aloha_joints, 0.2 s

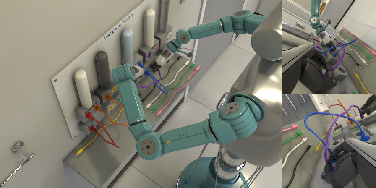R joints 60 27 -81 72 98 -31 -68, 529 -37 1022, 35 18 -92, 4 98 20, 0, tips 18 38 105, 20 54 107, 7 45 63. L joints 51 39 -36 95 80 -80 -54, 496 191 1174, 26 1 -97, -7 100 0, 0, tips 18 -37 106, 19 -51 109, 7 -45 63. Torso joints 503. Base. Camera -47 845 2273, 35 -47 -81, -80 -61 0
[0.882, 0.686, -0.629, 1.662, 1.390, -1.402, -0.942, 0.00, 0.018, -0.037, 0.106, 0.019, -0.051, 0.109, 0.007, -0.045, 0.063, 1.043, 0.467, -1.409, 1.263, 1.717, -0.539, -1.184, 0.00, 0.018, 0.038, 0.105, 0.020, 0.054, 0.107, 0.007, 0.045, 0.063, 0.503, 0.000, 0.000, 0.000]

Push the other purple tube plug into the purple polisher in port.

[0.890, 0.676, -0.633, 1.639, 1.390, -1.404, -0.953, 0.00, 0.019, -0.051, 0.098, 0.022, -0.037, 0.098, 0.007, -0.044, 0.063, 1.045, 0.449, -1.387, 1.212, 1.741, -0.548, -1.229, 0.00, 0.020, 0.052, 0.098, 0.022, 0.040, 0.099, 0.007, 0.045, 0.063, 0.503, 0.000, 0.000, 0.000]
